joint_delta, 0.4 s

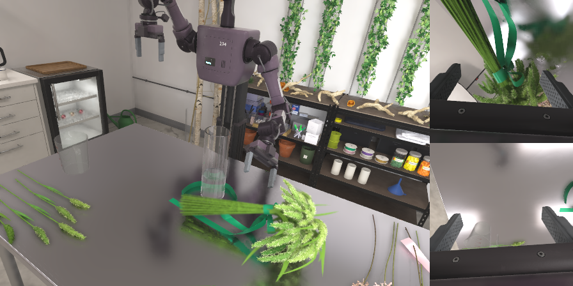R joints 149 9 -132 83 -74 60 149, 503 -94 449, 0 0 -100, 0 100 0, 110. L joints -9 24 20 103 -16 -39 74, 571 474 133, 82 26 -51, -55 60 -58, 110. Torso joints 870. Camera 1364 739 658, -78 -45 -45, -53 85 8

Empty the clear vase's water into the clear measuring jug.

R499499499499500500500500 L381504472557586658370500
